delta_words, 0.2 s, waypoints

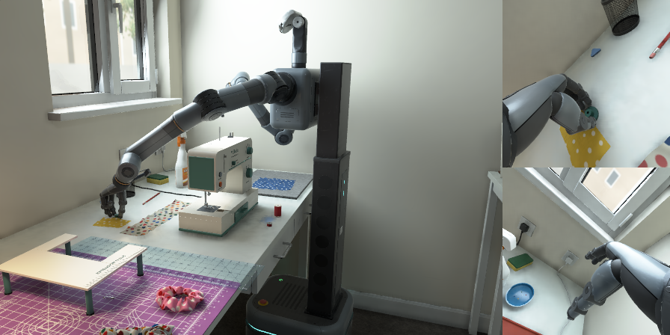R -196 204 2102, -28 95 10, -90 -30 32, 96, tips 17 -13 122, 29 106 123, 6 107 125, -18 107 121. L -502 528 1461, 1 100 -1, 87 -2 -50, 26, tips 17 -26 124, 25 -68 125, 6 -68 125, -13 -40 66. Base. Camera 549, 0 23 97, 100 -1 0

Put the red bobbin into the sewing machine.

R right 0t500500500i500500500r500500500 L right 0 close 8t500496500i500504500m500505500r500500500 B500500500
